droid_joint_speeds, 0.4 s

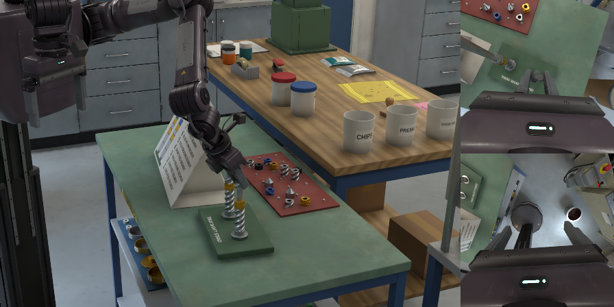R joints -20 142 48 117 -77 49 155, 396 -201 468, 0 0 -100, 0 -100 0, 110. L joints 109 12 -139 89 -70 1 51, 542 230 185, 17 47 -87, 94 -35 -1, 26. Torso joints 829. Base. Camera 1398 -1026 924, -53 75 -40, 82 58 0

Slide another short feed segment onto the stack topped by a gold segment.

[0.00, 0.00, 0.00, 0.01, 0.00, 0.00, 0.00, 0.00, -0.29, 0.06, 0.15, -0.14, -0.06, -0.25, -0.06, 0.85, 0.001, 0.000, 0.000, 0.000]
